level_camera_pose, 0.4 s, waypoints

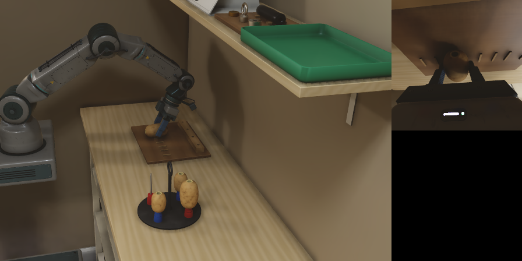R -121 835 1764, -43 90 -13, 31 1 -95, 53. Camera 875, 2 43 90, 100 -4 0
R470709691457590487531501405053

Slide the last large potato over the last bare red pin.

R470706690458590487530500405046
